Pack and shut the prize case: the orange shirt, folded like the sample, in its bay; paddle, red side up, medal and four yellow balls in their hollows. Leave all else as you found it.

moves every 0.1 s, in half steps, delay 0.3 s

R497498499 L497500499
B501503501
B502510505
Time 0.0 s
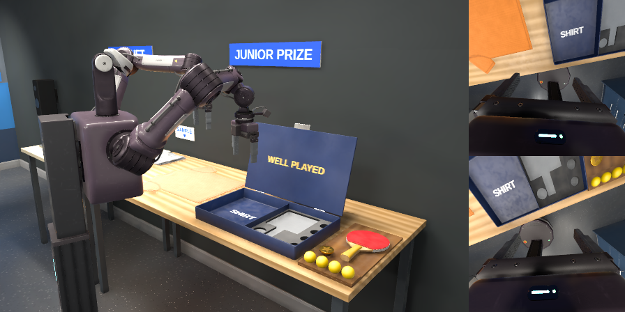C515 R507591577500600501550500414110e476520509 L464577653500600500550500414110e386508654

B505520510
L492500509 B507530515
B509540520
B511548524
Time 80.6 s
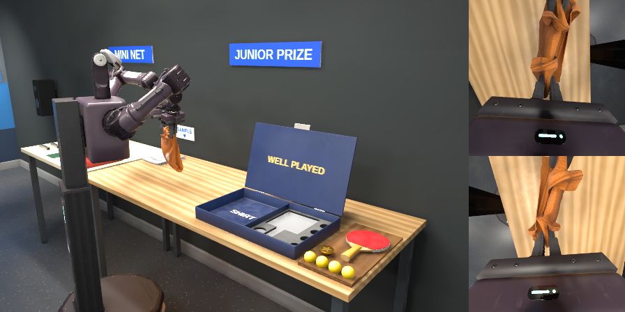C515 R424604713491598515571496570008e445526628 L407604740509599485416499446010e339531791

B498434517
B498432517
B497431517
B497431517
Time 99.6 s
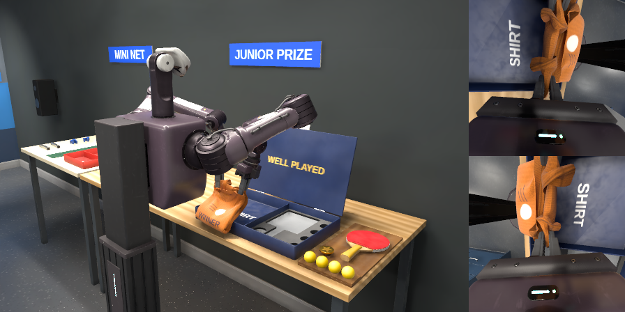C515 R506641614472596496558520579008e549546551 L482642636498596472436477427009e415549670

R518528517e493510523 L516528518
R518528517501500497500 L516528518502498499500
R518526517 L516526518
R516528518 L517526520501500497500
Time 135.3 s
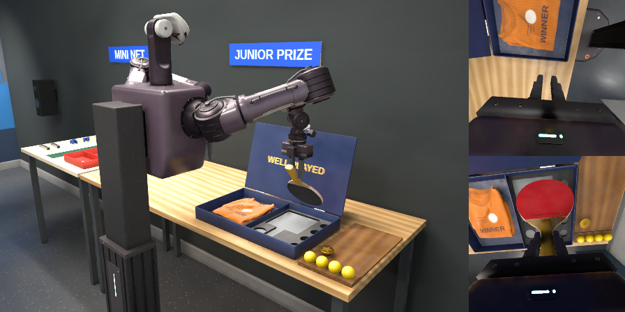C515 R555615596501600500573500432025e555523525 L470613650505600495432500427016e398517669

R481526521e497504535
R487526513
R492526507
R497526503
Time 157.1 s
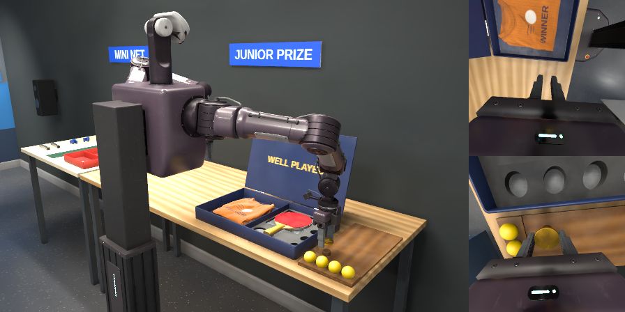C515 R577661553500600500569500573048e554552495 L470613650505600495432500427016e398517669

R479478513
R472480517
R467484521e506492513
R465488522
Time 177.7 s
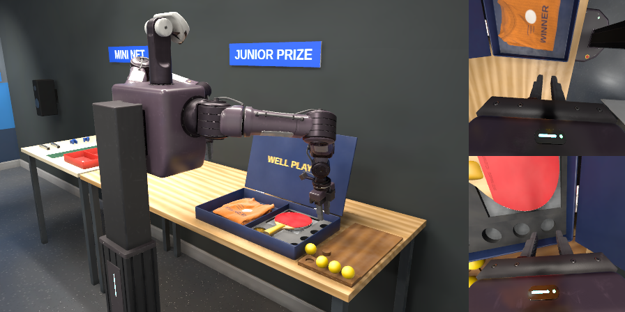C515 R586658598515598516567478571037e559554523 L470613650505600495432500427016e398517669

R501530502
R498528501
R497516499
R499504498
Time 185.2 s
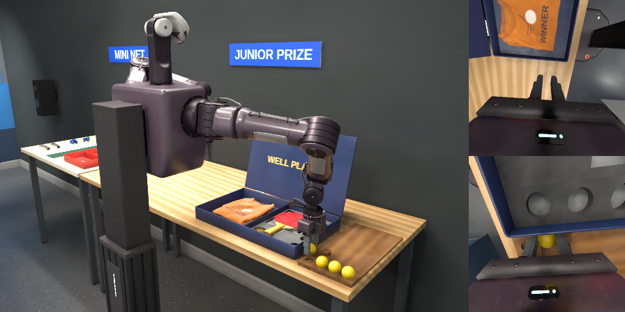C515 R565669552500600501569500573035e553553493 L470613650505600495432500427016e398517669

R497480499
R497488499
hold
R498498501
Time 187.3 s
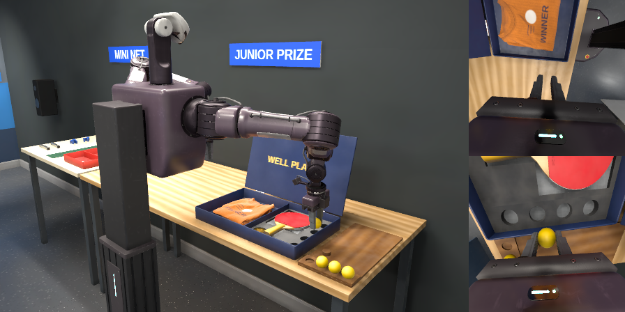C515 R573654574507599508568489572035e557551503 L470613650505600495432500427016e398517669

R519500546504500494500
R521500546507500496500
R520500544507500496500
R522506543
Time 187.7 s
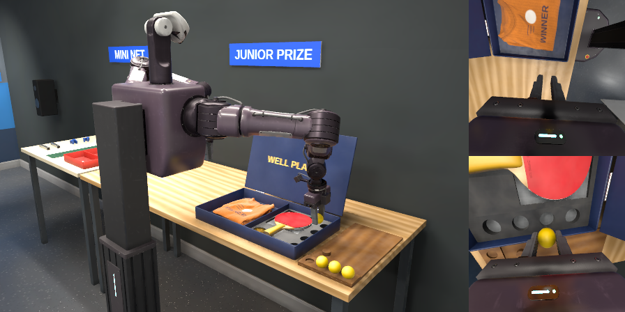C515 R578654584511599512568484572035e558551511 L470613650505600495432500427016e398517669

R527510544503500497500
R526514540503500495500
R521520531503500495500e500508544
R512524519
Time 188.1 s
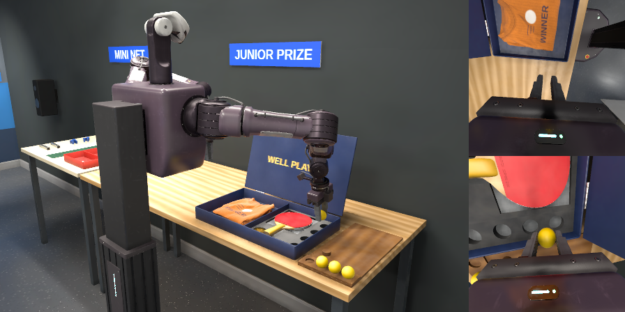C515 R584656594514598515567480571035e559553519 L470613650505600496432500427016e398517669

R507524510
R503530503
R500532500
R500518500
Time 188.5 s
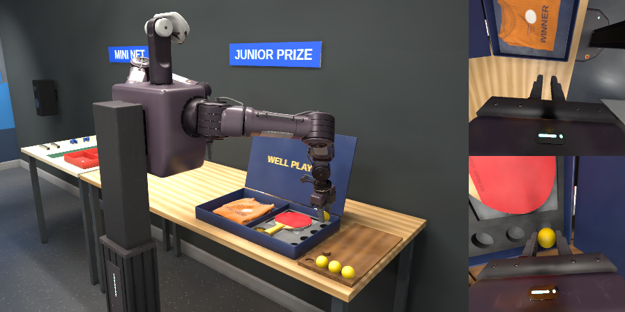C515 R588661600516597516567478571035e559556526 L470613650505600495432500427016e398517669

R499504498
R497498499
hold
hold
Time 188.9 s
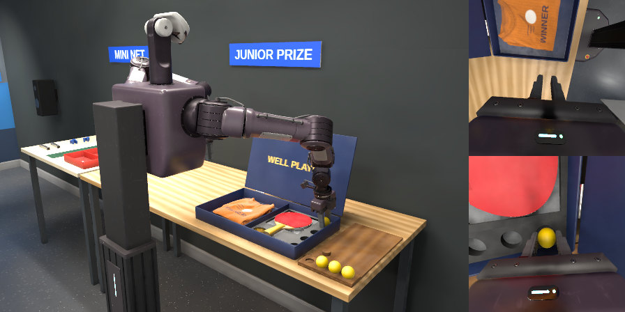C515 R588666600516597516567478571035e558558528 L470613650505600495432500427016e398517669

hold
R497498499500500500513
hold
hold
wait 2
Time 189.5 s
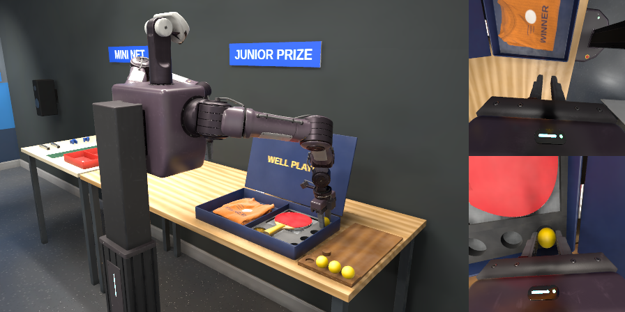C515 R588666600516597516567478571035e558558528 L470613650505600495432500427016e398517669

hold
hold
hold
R497484497
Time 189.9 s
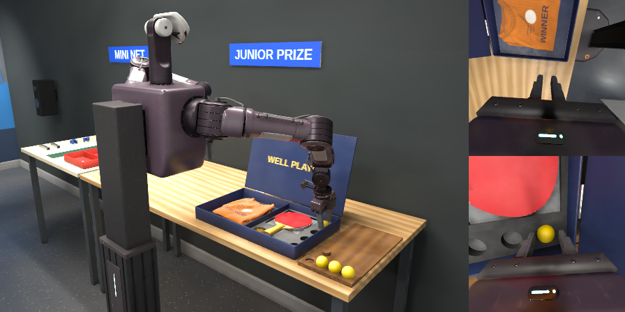C515 R588666600516597516567478571048e558558528 L470613650505600495432500427016e398517669

R494468496
R494464494
R493468490
R491472486499500503500
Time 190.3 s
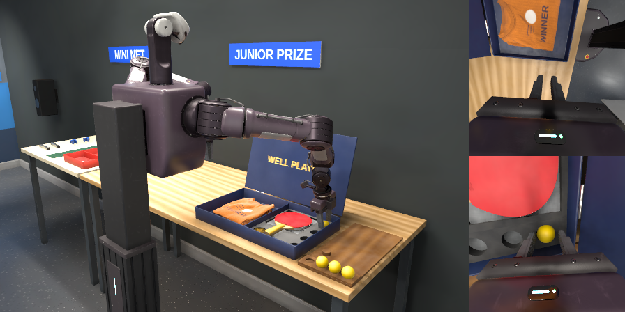C515 R588664600516597516567478571048e559557526 L470613650505600495432500427016e398517669

R493476483496500506507
R495482477494500506500
R495484470493500504500
R493488465493500504500
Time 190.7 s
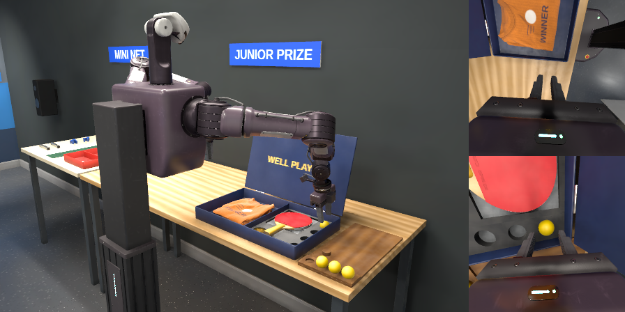C515 R586658597514598515567479571048e559554523 L470613650505600495432500427016e398517669

R492492463496500506500
R491496461497500505500
R491498459497500503500
R490500455497500503500
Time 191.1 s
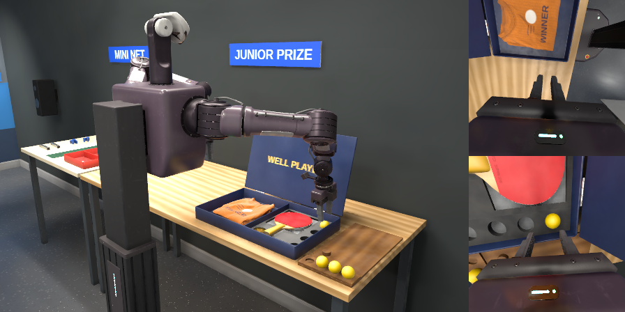C515 R585655591511599511568485572055e559552518 L470613650505600495432500427016e398517669

R487498454497500503500
R486498450497500503500
R485498448496500501500e495490470
R485498446496500501500
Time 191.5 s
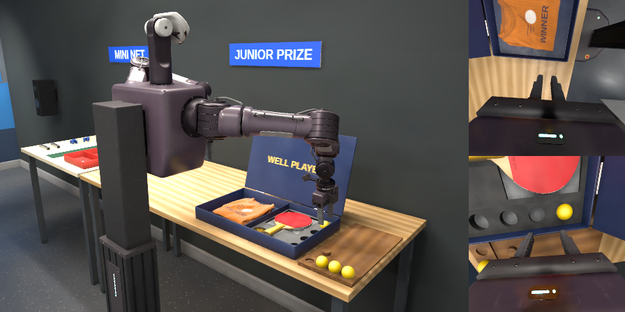C515 R584655581508599509568489572055e558552511 L470613650505600495432500427016e398517669

R483500447497500503500
R482500443496500506500
R482498443
R482498443497500503500
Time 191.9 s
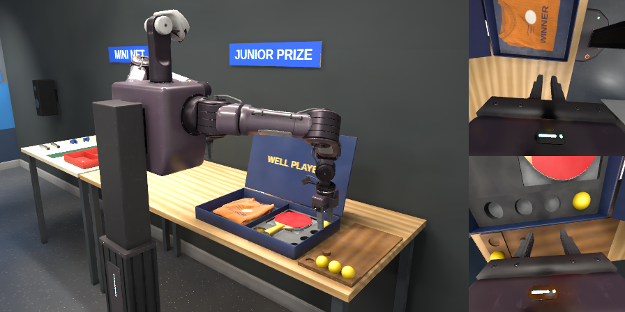C515 R581655570506600506569491572055e556550502 L470613650505600495432500427016e399516669

R482498443
R482498445497500503500
R482500445497500503500
R483498447497500503500
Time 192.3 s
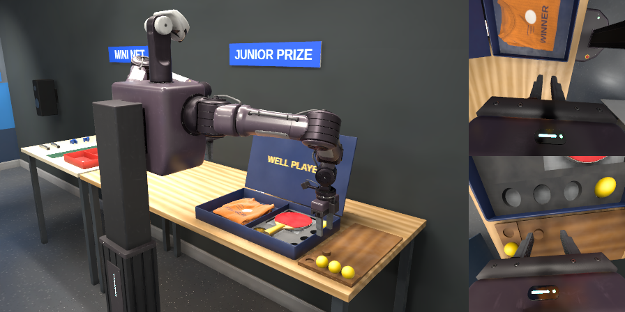C515 R577655558503600504569495573055e553549492 L470613650505600495432500427016e399516669

R483498449497500503500
R485500448496500501500
R483506449
R484514451
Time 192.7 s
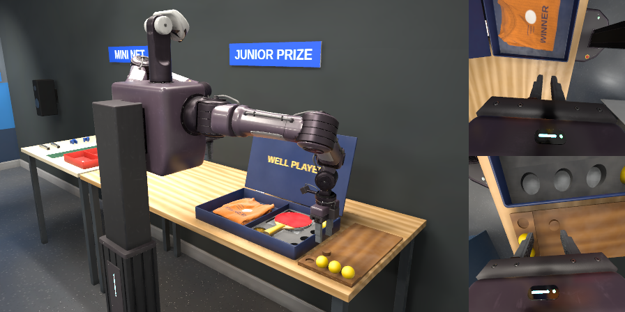C515 R574655546501600501569498573055e548549484 L470613650505600495432500427016e399516669

R485522454e481508473
R490526468e492510488
R495528485
R499530496500500500500
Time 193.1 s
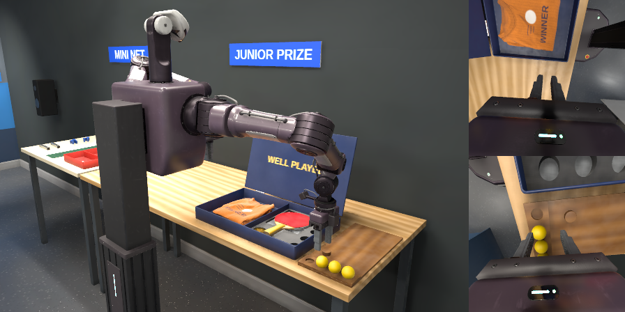C515 R570657534500600500569500573055e543549476 L470613650505600495432500427016e399517669

R497536499
R498534501
R496530499
R496516499
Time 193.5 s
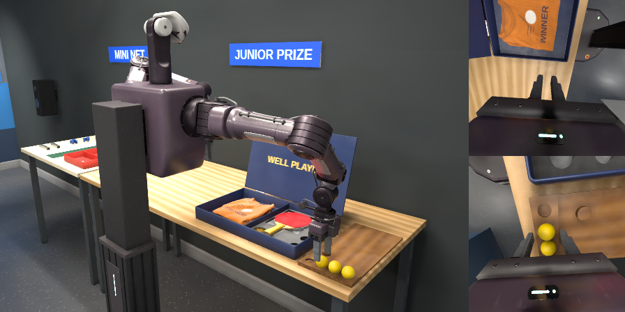C515 R570664531500600500569500573055e545550478 L470613650505600495432500427016e398517669

hold
R498498501
hold
R498498501500500500497
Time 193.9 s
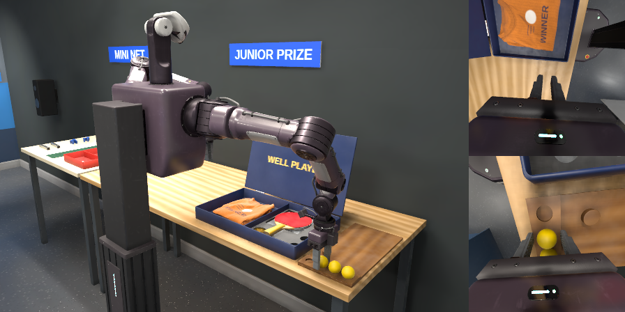C515 R570670531500600500569500573055e546551480 L470613650505600495432500427016e398517669

hold
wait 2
R497498499500500500497
hold
R497498499500500500497
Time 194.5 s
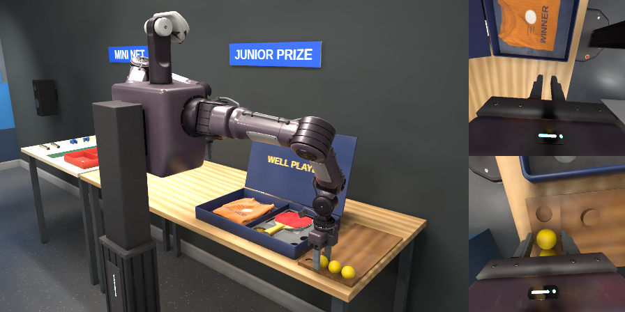C515 R570670531500600500569500573052e546551480 L470613650505600495432500427016e398517669

hold
R498498501500500500497
hold
R498498501499500498497
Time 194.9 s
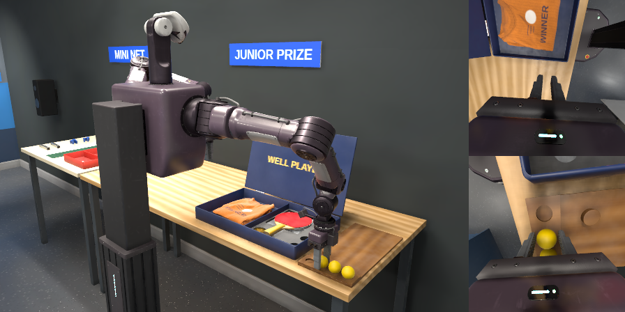C515 R570670531500600500569500573046e546551480 L470613650505600495432500427016e398517669

hold
R497498499500500500497
hold
R497498499500500500497
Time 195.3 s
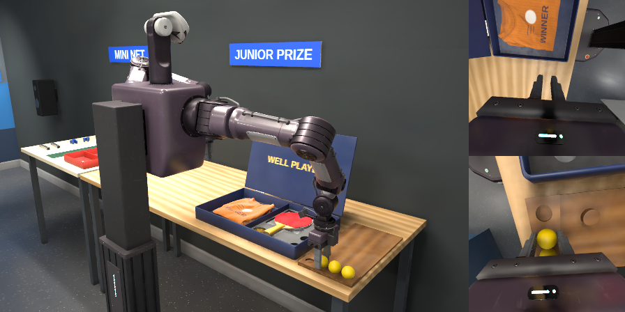C515 R570670531500600500569500573040e546551480 L470613650505600495432500427016e398517669

hold
R496498501500500500497
hold
hold
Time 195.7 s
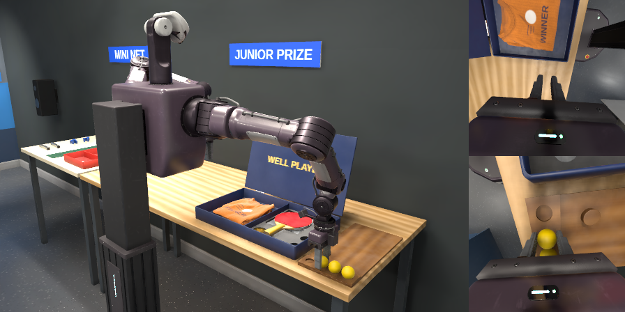C515 R570670531500600500569500573037e546551480 L470613650505600495432500427016e398517669

R497486499500500500497
R497472499
R498466501
R498468501
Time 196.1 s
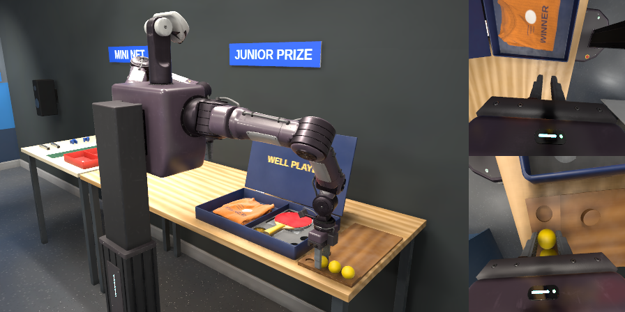C515 R570669531500600500569500573035e546551480 L470613650505600495432500427016e398517669

R499468503
R498468507
R499468517
R502470531
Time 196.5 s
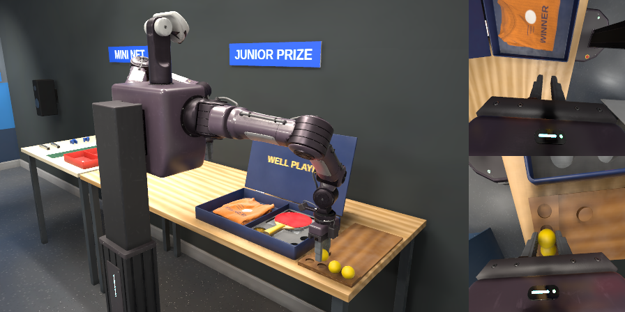C515 R570662532500600500569500573035e544550477 L470613650505600495432500427016e398517669

R501476542
R500484546
R502492546e527498539
R503496547e526498542
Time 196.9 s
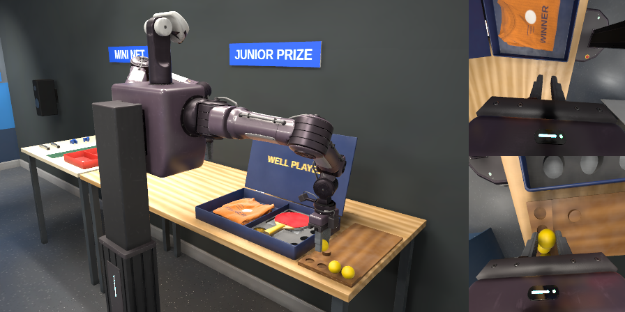C515 R570656538500600500569500573035e545549479 L470613650505600495432500427016e398517669

R503498549e527496546
R501498550
R503496554
R501498554
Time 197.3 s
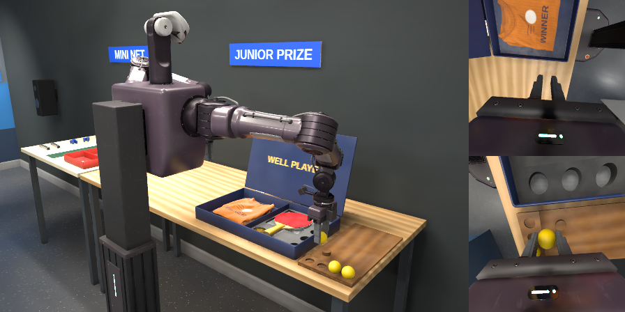C515 R571655548500600500569500573035e551549488 L470613650505600495432500427016e398517669

R501498554
R503498554
R503498554
R503498554
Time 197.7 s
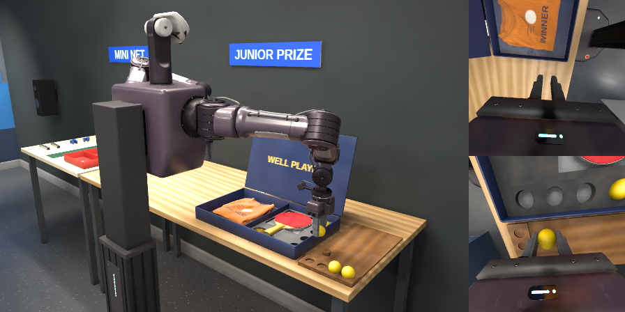C515 R573655560500600500569501573035e555550498 L470613650505600495432500427016e398517669

R502498552
R503498549501500497500
R502498546
R501502542
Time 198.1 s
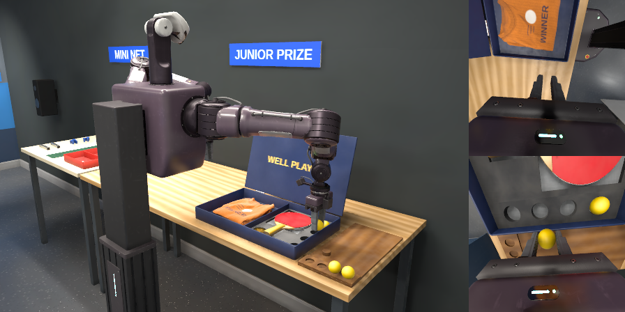C515 R574655572500600500569501573035e558551509 L470613650505600495432500427016e398517669

R500510540
R500518540
R502524531
R501528516
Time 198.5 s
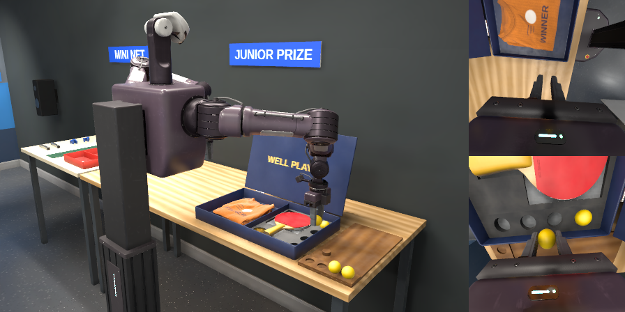C515 R575656582500600500569500573035e559552518 L470613650505600495432500427016e398517669

R499528504
R498528501
R497528499
R499524498e498508520
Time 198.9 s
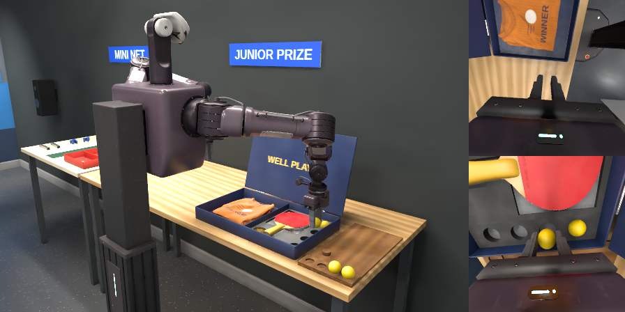C515 R575663587500600500569500573035e559555525 L470613650505600495432500427016e398517669

R497514499
hold
hold
hold
